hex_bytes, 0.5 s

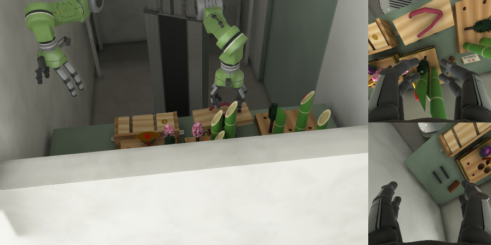R -443 884 1093, 0 100 0, 88 0 -48, 126, tips 18 -74 147, 18 74 147, -18 74 147, -18 -74 147. L 121 970 1076, -1 100 0, 98 1 -20, 42, tips 18 29 147, 18 -29 146, -18 -29 147, -18 29 147. Base. Camera 1188, -2 70 71, 100 3 0

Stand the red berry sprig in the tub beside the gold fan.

7FF804800800800800000800800800800800800800800800800800800B60CF78DD8087F684CAA6800800800800800800800800800800800800800800800
